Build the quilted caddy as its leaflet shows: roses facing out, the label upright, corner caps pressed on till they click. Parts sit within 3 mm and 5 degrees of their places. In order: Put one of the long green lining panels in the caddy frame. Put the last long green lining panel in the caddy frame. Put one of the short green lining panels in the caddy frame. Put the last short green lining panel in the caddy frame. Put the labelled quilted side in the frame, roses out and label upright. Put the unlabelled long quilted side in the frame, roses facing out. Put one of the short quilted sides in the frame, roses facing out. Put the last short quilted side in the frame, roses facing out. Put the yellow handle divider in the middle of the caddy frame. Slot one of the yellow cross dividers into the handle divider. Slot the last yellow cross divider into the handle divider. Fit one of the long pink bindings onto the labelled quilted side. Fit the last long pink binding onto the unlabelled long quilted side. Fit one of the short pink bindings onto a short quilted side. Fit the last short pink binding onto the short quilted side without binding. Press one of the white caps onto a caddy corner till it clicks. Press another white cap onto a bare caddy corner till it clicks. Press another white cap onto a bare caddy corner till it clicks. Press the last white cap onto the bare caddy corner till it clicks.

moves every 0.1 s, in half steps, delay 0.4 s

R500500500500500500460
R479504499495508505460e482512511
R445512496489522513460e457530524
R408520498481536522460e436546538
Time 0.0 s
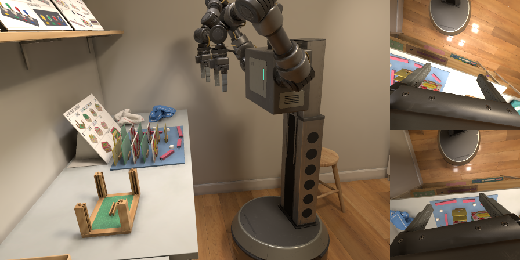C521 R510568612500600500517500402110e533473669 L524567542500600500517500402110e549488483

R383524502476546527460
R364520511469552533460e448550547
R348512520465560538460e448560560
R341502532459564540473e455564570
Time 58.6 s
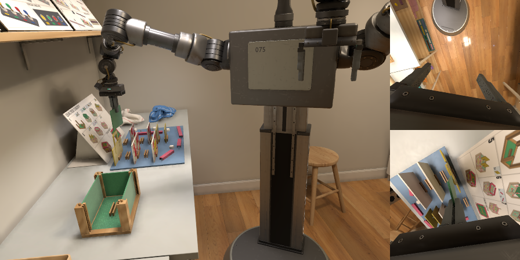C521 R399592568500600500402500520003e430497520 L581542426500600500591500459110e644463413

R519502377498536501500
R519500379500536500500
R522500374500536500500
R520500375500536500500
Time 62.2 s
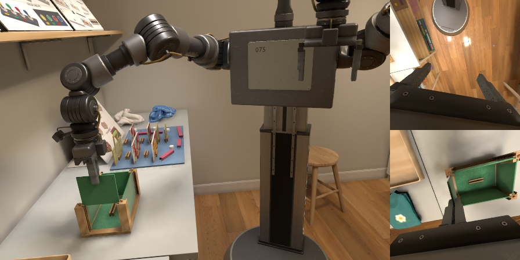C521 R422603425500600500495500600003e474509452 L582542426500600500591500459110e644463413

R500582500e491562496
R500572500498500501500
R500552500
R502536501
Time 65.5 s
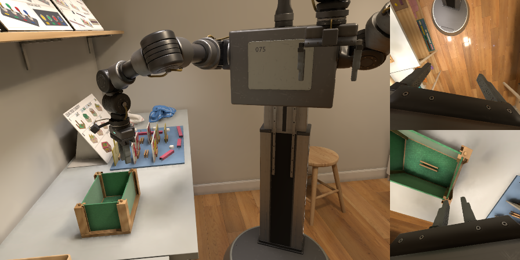C521 R431613483499600500434500575028e474517450 L582542426500600500591500459110e644463413

R515498612500456500500e417474568
R517498611500456500500e417478576
R518496613502456499500
R518498613502456499500
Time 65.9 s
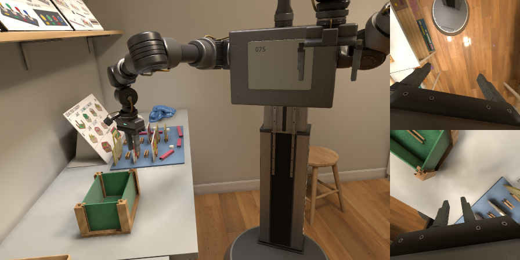C521 R434613505500600500415500553028e462518458 L582542426500600500591500459110e644463413

R515496612502456499500
R516498614500458500500
R517498618499460498500
R518502613499468498500
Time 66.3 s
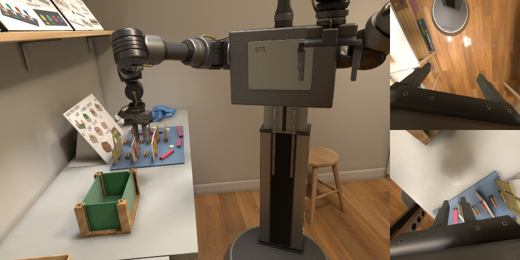C521 R437612526499600500404500526028e446515473 L582542426500600500591500459110e644463413

R515512602502478499500
R512520575502488499500
R508526545
R503522518500498500500
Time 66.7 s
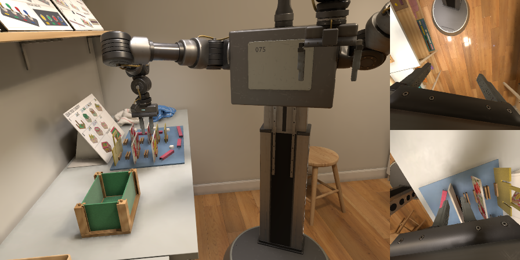C521 R440612549500600499400500500028e432517495 L581542426500600500591500459110e644463413

R501514504
hold
hold
hold
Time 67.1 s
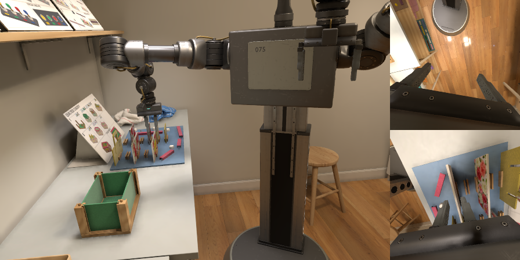C521 R442616559500600500400500495028e428520506 L581542426500600500591500459110e644463413

R500516500
R498534501
R499540502
R498534501
R500518500
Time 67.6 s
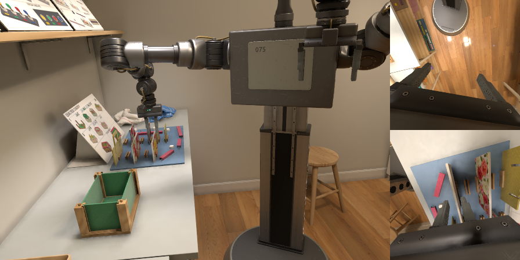C521 R442617559500600500400500495028e427522507 L582542426500600500591500459110e644463413

hold
R502500499
hold
hold
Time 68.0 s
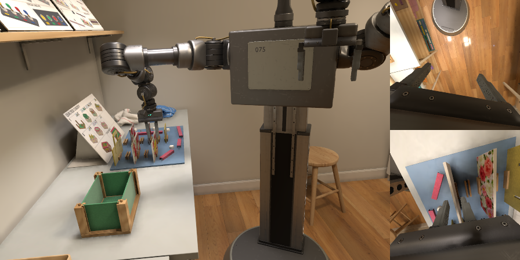C521 R442624559500600500400500495028e426526509 L581542426500600500591500459110e644463413

R500500500500500500472
hold
R500498500
hold
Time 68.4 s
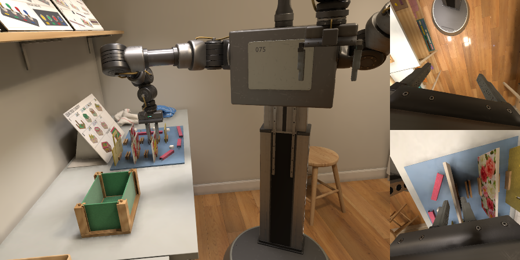C521 R442625559500600500400500495028e426526509 L582542426500600500591500459110e644463413

hold
hold
R500490500
R500468500
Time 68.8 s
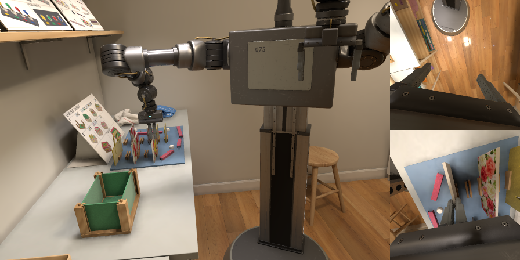C521 R442625559500600500400500495005e426526509 L582542426500600500591500459110e644463413

R500440500
R500416500e511424493
R501410498e515408496
R502420493e519418487
R499438471
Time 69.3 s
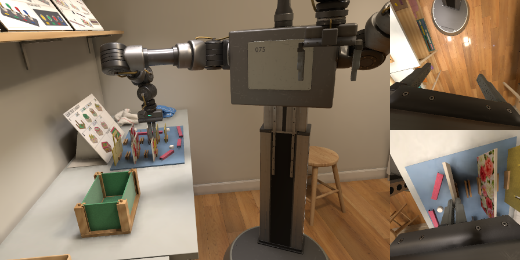C521 R442621559500600500400500495005e427522507 L581542426500600500591500459110e644463413

R492454440
R488468408
R487480390
R487486383
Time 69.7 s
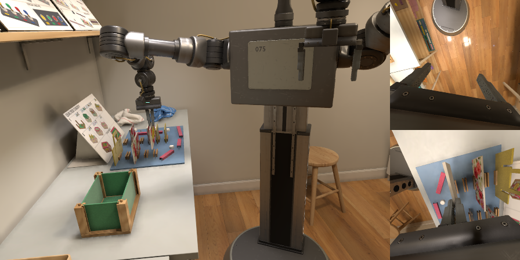C521 R442605558500600500400500495005e431507504 L582542426500600500591500459110e644463413

R487488383
R487490383
R489490383
R491490382
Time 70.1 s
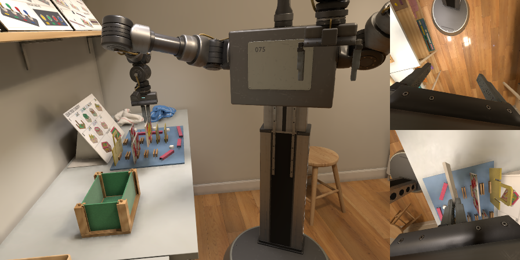C521 R440599541500600500400500495005e442504483 L581542426500600500591500459110e644463413

R493488382
R495488381
R496488383e586492448
R500490382498502501500e587492452
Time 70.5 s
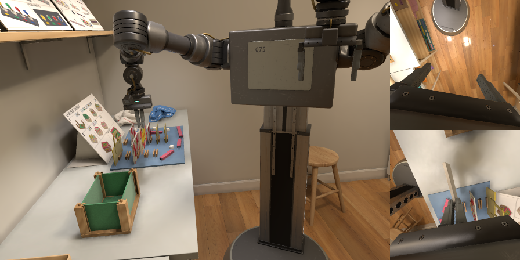C521 R437597518500600500400500495005e459503464 L581542426500600500591500459110e644463413

R500490382e577478469
R503490381e571470479
R503488381e564474483
R506488384e557490483
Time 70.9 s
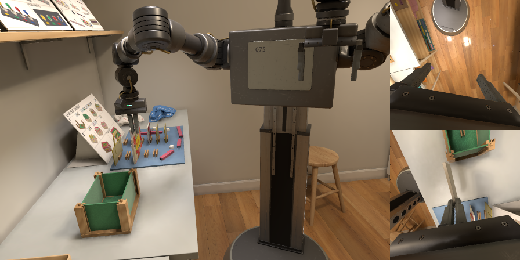C521 R436595495500600500400500495005e477502453 L582542426500600500591500459110e644463413

R506488384e550496485
R506496391e536502488
R505506403e524508489
R504518431e512516491
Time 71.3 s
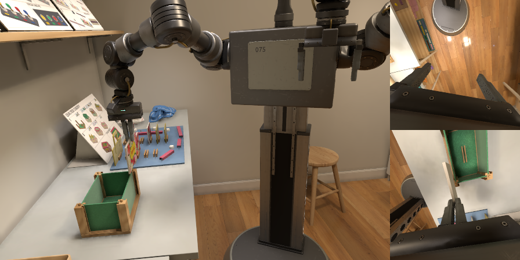C521 R437593472500600500400500496005e489498449 L582542426500600500591500459110e644463413

R502524460e504518493
R500522485e499512496
R499512498e496506499
hold
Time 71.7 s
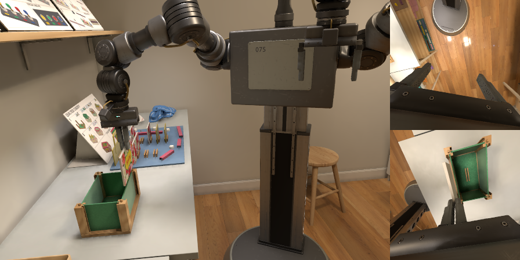C521 R438593451500600500400500496005e495500447 L582542426500600500591500459110e644463413

hold
hold
R500508500
R500518500
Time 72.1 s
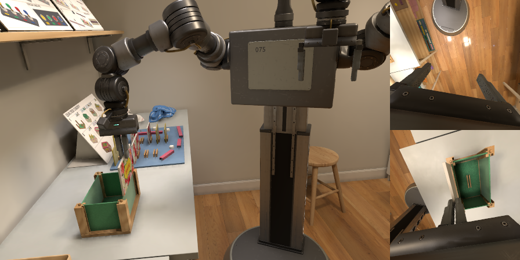C521 R438596448500600500400500496005e494502446 L581542426500600500591500459110e644463413

R500520500
R500516500
R500508500
hold
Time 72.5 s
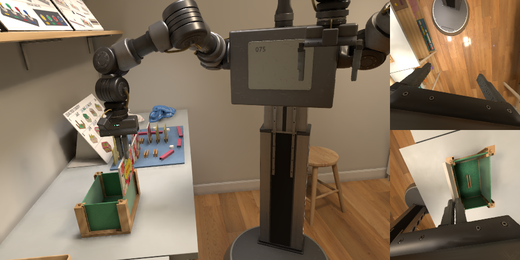C521 R438597448500600500400500496005e494502446 L582542426500600500591500459110e644463413

hold
R500516500
R500536500
R500560500
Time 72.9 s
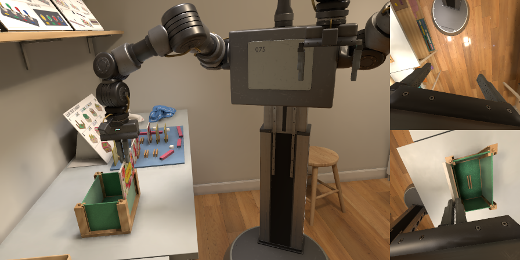C521 R438600448500600500400500496005e494504445 L582542426500600500591500459110e644463413

R498572501
R500574500
R500566500
R500548500
R500532500
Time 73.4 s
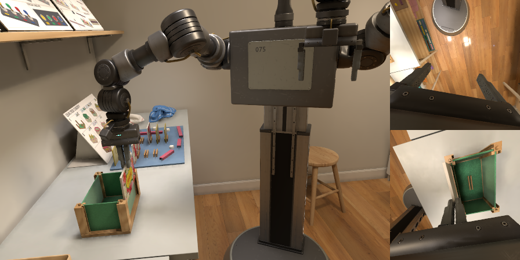C521 R438608448500600500400500496005e492511444 L582542426500600500591500459110e644463413

R500516500
hold
hold
R500500500500500500523
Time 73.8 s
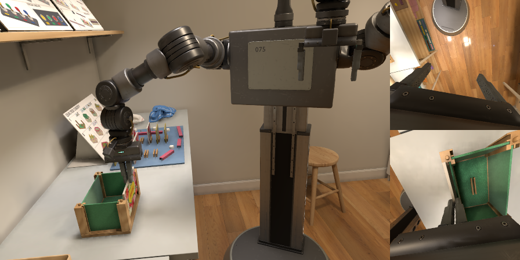C521 R438620448500600500400500496005e490519443 L581542426500600500591500459110e644463413

hold
hold
hold
hold
hold
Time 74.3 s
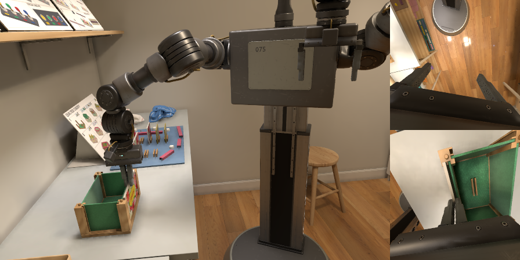C521 R438621448500600500400500496005e490520443 L582542426500600500591500459110e644463413

R501496502
R501482502
R498466507500502500500
R496458530500510500500
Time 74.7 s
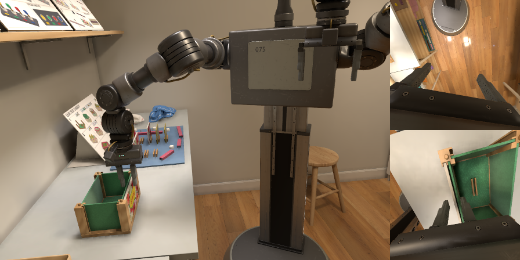C521 R438621448500600500400500496028e490520443 L582542426500600500591500459110e644463413

R490460556500522500500e488464509
R488474578500542500500e471466516
R484488587500560500500
R486498587502570499500
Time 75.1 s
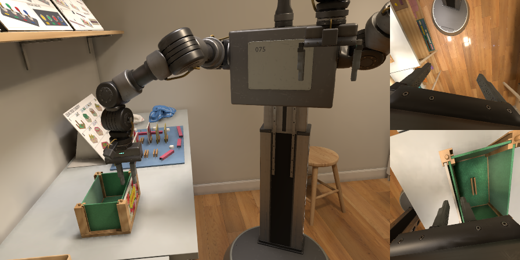C521 R438618448500600500400500496028e491518443 L581542426500600500591500459110e644463413

R485498583502572499500
R488500580500572500500
R486498580500574500500
R486498580500572500500
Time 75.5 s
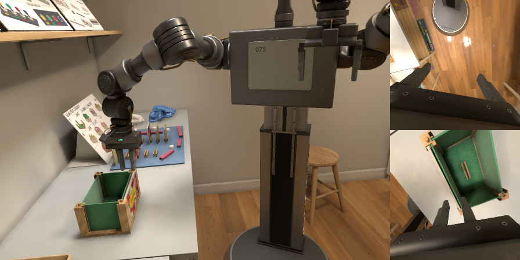C521 R435612464500600499404500527028e484511447 L582542426500600500591500459110e644463413

R486498580500574500500
R488500580500572500500
R486500580502572499500e444490538
R486500580502572499500
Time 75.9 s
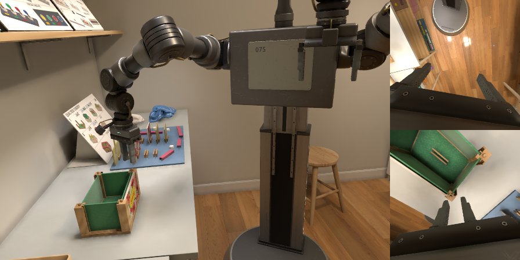C521 R433612479500600500428500570028e474510452 L582542426500600500591500459110e644463413

R486498580500574500500
R486498580500572500500
R486498580500572500500
R488500580500572500500
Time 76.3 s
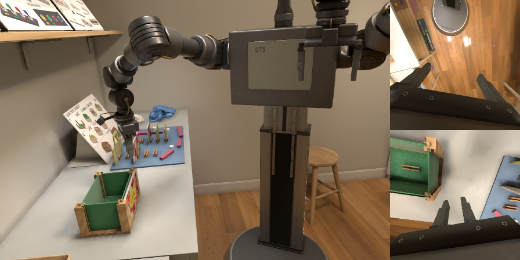C521 R431612493500600500464500593028e466509457 L581542426500600500591500459110e644463413

R488500578500574500500
R488500580500574500500
R486498580500572500500
R486498580500572500500e453492564
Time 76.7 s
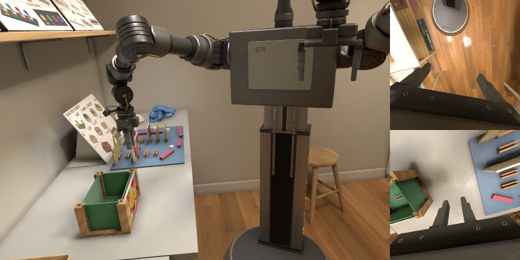C521 R428612509500600500513500599028e455508466 L582542426500600500591500459110e644463413

R486498580500572500500e455494570
R488498580500574500500e458494569
R488500580500572500500e461500570
R486500587502572499500e463498578
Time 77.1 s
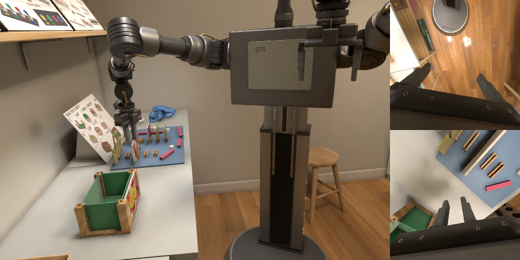C521 R425612526500600499564500577028e442507481 L582542426500600500591500459110e644463413

R485502591502566499500e464502582
R486508587500552500500
R488518578500534500500
R492526554500516500500
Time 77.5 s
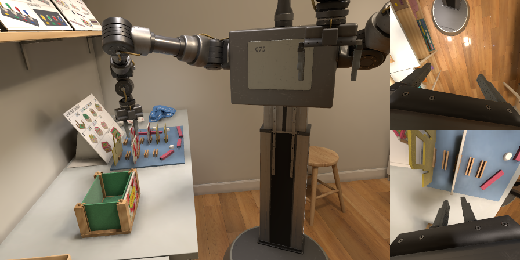C521 R423612542500600499593500537028e434507496 L582542426500600500591500459110e644463413

R495526528
R498516509
hold
R502500499501500502500
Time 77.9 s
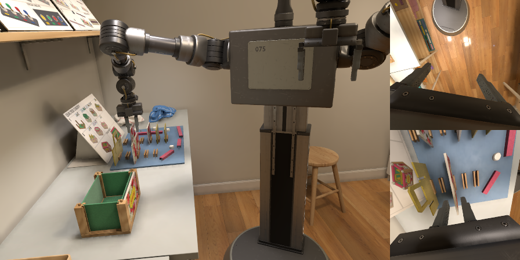C521 R420614558500600500600500506028e428509510 L582542426500600500591500459110e644463413

R502500499
hold
hold
R499518498
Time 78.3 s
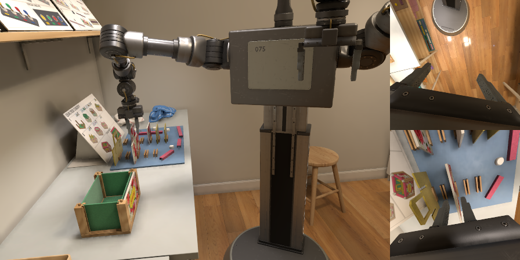C521 R419617560500600500600500505028e428511512 L581542426500600500591500459110e644463413

R499534498
R500542500
R498532501
R500520500
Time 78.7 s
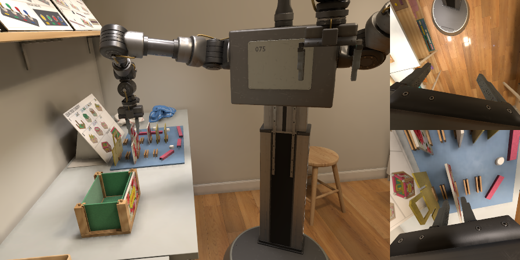C521 R420617560500600500600500505028e427511512 L581542426500600500591500459110e644463413

hold
hold
hold
hold
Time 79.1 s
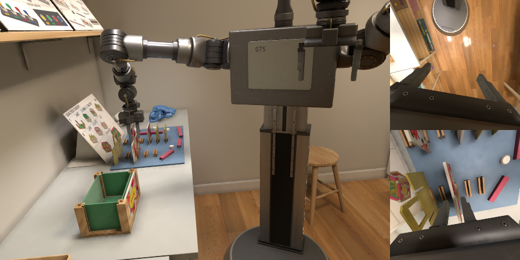C521 R419624560500600500600500505028e426516513 L581542426500600500591500459110e644463413

R500500500500500500472
hold
hold
R500498500
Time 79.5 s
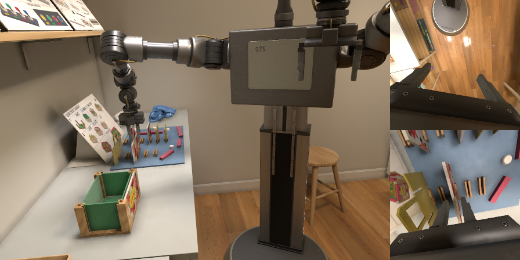C521 R420625560500600500600500505028e426516513 L582542426500600500591500459110e644463413

hold
hold
R500488500
R500468500
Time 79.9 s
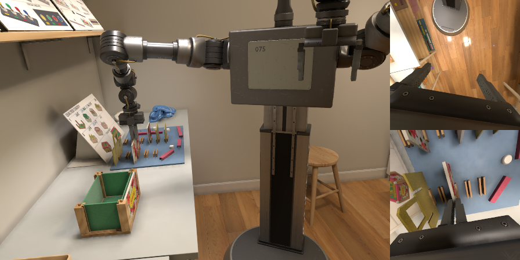C521 R419625560500600500600500505005e426516513 L582542426500600500591500459110e644463413

R500444500
R502426499
R501422487500496500500
R498432469500490500500
R493452444499474498500
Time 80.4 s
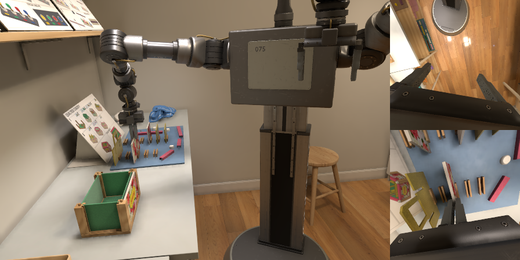C521 R419621560500600500600500505005e427512512 L581542426500600500591500459110e644463413

R489468420499454498500
R486478409500436500500
R488486410500428500500
R490488416500426500500
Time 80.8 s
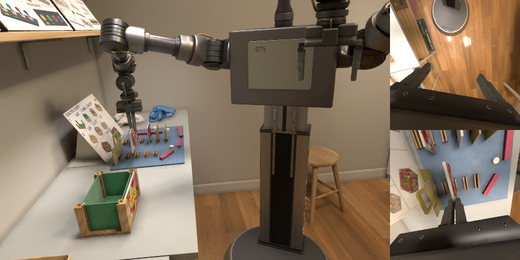C521 R419607556499600500600501509005e432504504 L582542426500600500591500459110e644463413

R489490418500428500500
R489490418500428500500
R489490418500426500500
R489488418500426500500
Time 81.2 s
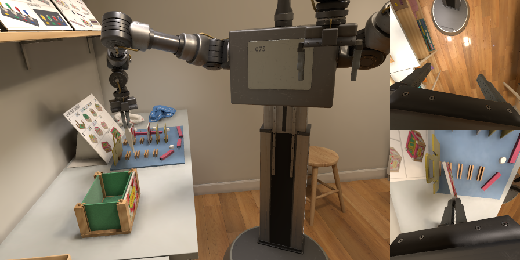C521 R417603539500600500587500550005e439502489 L581542426500600500591500459110e644463413

R489488418498426501500
R491490420498426501500
R491490420500426500500
R490490418500426500500
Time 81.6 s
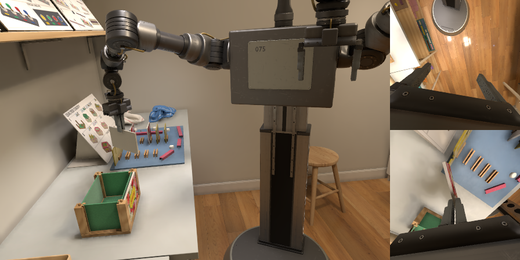C521 R414601524500600500552500585005e446502478 L581542426500600500591500459110e644463413

R489488418500426500500
R489488418500426500500
R489488418500426500500
R489490420498426501500
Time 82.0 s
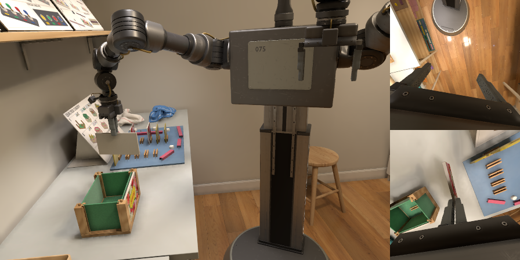C521 R413599510500600500511500599005e452503471 L582542426500600500591500459110e644463413

R489490420498426501500e524502481
R489490420500426500500e523498484
R490488418500426500500e518486491
R490488418500428500500e513486494
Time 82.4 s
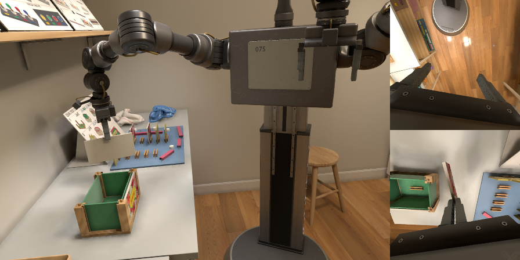C521 R410597494500600501461499592005e459504464 L582542426500600500591500459110e644463413

R489488418498428501500
R488488416498428501500
R488488410500428500500e501504498
R488494408500438500500e495502503
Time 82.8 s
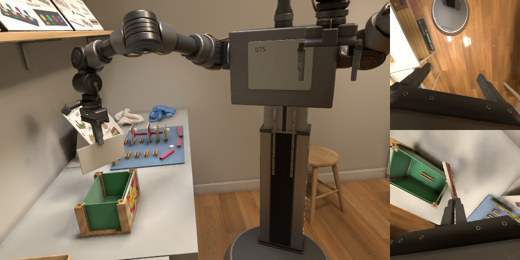C521 R408595476500600500418500557005e464503460 L581542426500600500591500459110e644463413

R489502412498458501500e489508505
R490514432498476501500e486518504
R495524458
R497522482
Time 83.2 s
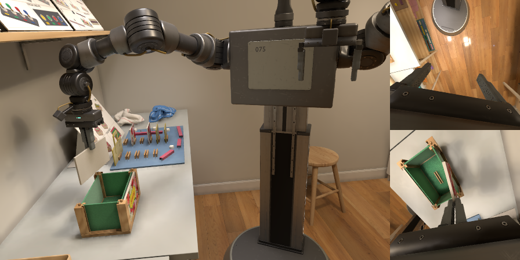C521 R406593459500600501401500511005e464504460 L582542426500600500591500459110e644463413

hold
R500502500
hold
hold
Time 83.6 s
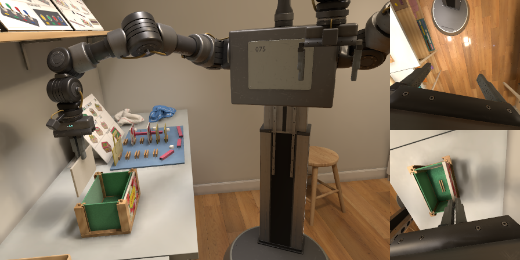C521 R404596447500600500400500496005e462508460 L581542426500600500591500459110e644463413

R500510500500498500500
R500518500
R500520500500498500500
R500514500
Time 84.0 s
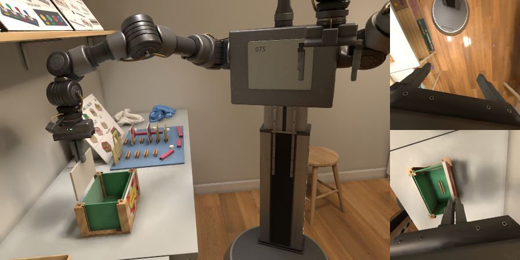C521 R404596447500600500400500496005e462508460 L582542426500600500591500459110e644463413

hold
hold
R500500500
hold
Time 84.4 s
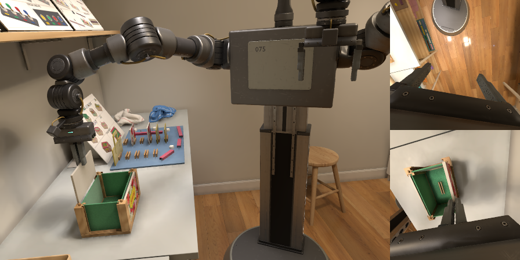C521 R404599447500600500400500495005e461510460 L581542426500600500591500459110e644463413

hold
R501516502
R501536502
R500560500
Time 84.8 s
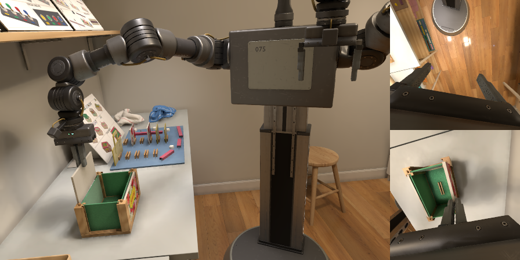C521 R404600447500600500400500495005e461511460 L582542426500600500591500459110e644463413

R499572498
R500574500
R500564500
R501548502
